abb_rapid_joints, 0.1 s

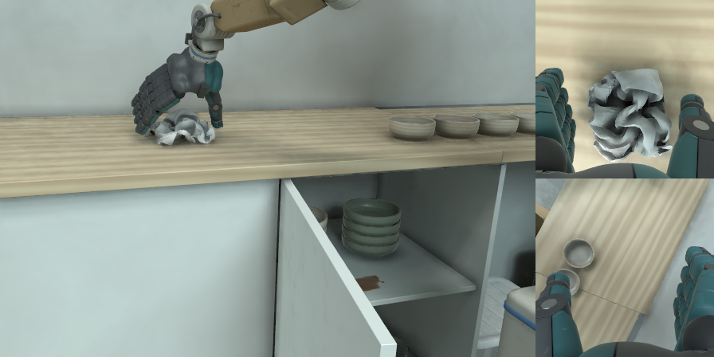R joints 75 4 49 38 -104 -1, 699 36 1256, 8 42 -90, 86 43 28, 156, tips 0 -96 181, 43 93 184, 14 93 184, -14 93 184, -43 93 184. L joints 38 37 33 35 -44 71, 703 608 924, 54 18 -82, 11 -98 -15, 156, tips 0 97 180, 43 -93 183, 14 -93 183, -14 -93 183, -43 -93 183. Torso joints 688. Camera -563 826 1164, 90 -31 -29, -32 -95 3
T_ROB_R: MoveAbsJ [75.2,4.2,48.6,37.7,-103.6,-0.8], vmax, fine, tool0;
T_ROB_R: g_MoveTo 156.4;
T_ROB_R: Set_thumb [0.0,-95.8,180.6];
T_ROB_R: Set_index [42.7,92.9,183.7];
T_ROB_R: Set_middle [14.2,92.9,183.7];
T_ROB_R: Set_ring [-14.2,92.9,183.7];
T_ROB_R: Set_little [-42.7,92.9,183.7];
T_ROB_L: MoveAbsJ [38.0,36.8,33.1,34.8,-43.8,71.4], vmax, fine, tool0;
T_ROB_L: g_MoveTo 156.4;
T_ROB_L: Set_thumb [0.0,96.6,180.2];
T_ROB_L: Set_index [42.7,-93.4,183.4];
T_ROB_L: Set_middle [14.2,-93.4,183.4];
T_ROB_L: Set_ring [-14.2,-93.4,183.4];
T_ROB_L: Set_little [-42.7,-93.4,183.4];
Set_torso [688.1];

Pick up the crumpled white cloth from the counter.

T_ROB_R: Set_index [42.7,92.8,183.7];
T_ROB_R: Set_middle [14.2,92.8,183.7];
T_ROB_R: Set_ring [-14.2,92.8,183.7];
T_ROB_R: Set_little [-42.7,92.8,183.7];
T_ROB_L: MoveAbsJ [37.7,36.5,32.7,34.9,-43.0,71.2], vmax, fine, tool0;
